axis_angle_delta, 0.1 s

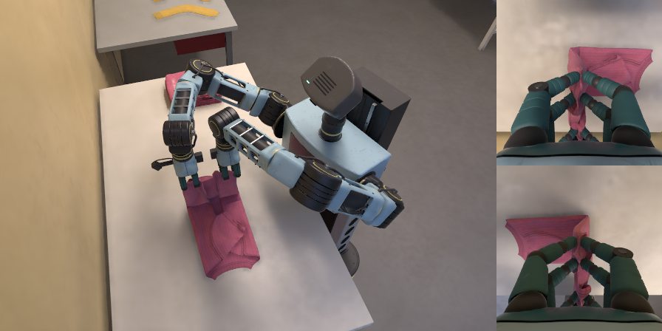R 444 -181 183, 0 0 -100, -31 -95 0, 2, tips 19 -10 129, 19 9 128, -19 9 128, -19 -9 129. L 323 -142 182, 0 1 -100, 31 95 1, 1, tips 19 11 128, 19 -6 128, -19 -10 129, -19 8 128. Base. Camera 653 439 1057, -35 -51 -78, -82 58 0

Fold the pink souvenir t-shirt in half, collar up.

right position: -0.3 -0.7 0.1; rotation: 0.15 -0.01 -0.99 0.4; gripper: 0.0; thumb: 0.0 2.0 -1.1; index: 0.0 -2.9 -1.9; middle: 0.0 -3.0 -2.0; ring: 0.0 3.0 -2.0
left position: -0.3 -0.7 0.1; rotation: -0.50 0.49 -0.71 0.7; gripper: 0.0; thumb: 0.0 -1.9 -1.0; index: 0.0 2.9 -2.1; middle: 0.0 3.2 -2.2; ring: 0.0 -3.0 -2.0
base: 0.1 0.4 0.3
